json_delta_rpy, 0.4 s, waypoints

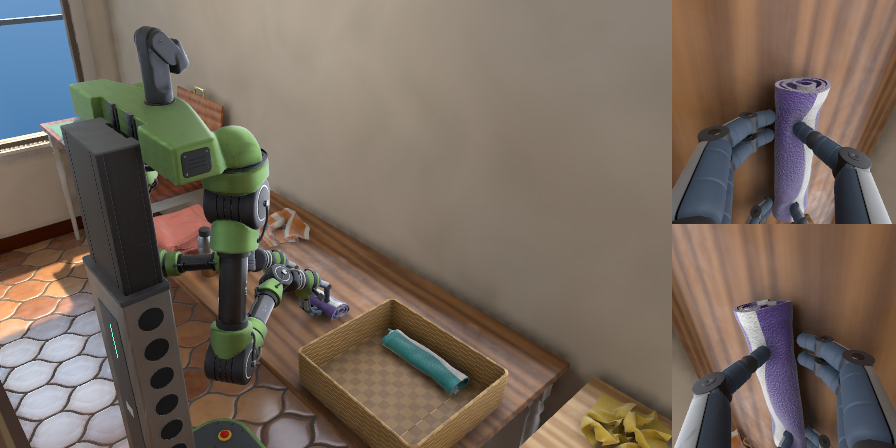R 429 -83 840, 47 0 -88, -88 0 -47, 29, tips 0 -24 146, 12 23 147, -12 22 147. L 419 74 839, 47 0 -88, 88 0 47, 19, tips 0 18 145, 12 -18 146, -12 -18 146. Base. Camera -475 -1191 1920, 57 66 -48, 76 -65 1

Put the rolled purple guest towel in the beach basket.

{"right": {"position": {"x": -12.7, "y": 0.6, "z": 0.2}, "rotation": {"roll": 0.0, "pitch": 6.7, "yaw": 0.0}, "grip": 0.24, "thumb": {"thumb_x": 0.0, "thumb_y": -0.6, "thumb_z": 0.0}, "index": {"index_x": 0.0, "index_y": 0.7, "index_z": 0.0}, "middle": {"middle_x": 0.0, "middle_y": 0.7, "middle_z": 0.0}}, "left": {"position": {"x": -12.2, "y": -0.3, "z": 0.2}, "rotation": {"roll": 0.1, "pitch": 6.7, "yaw": 0.0}, "grip": 0.24, "thumb": {"thumb_x": 0.0, "thumb_y": 6.2, "thumb_z": 0.6}, "index": {"index_x": 0.0, "index_y": -4.3, "index_z": 0.0}, "middle": {"middle_x": 0.0, "middle_y": -5.5, "middle_z": 1.0}}}
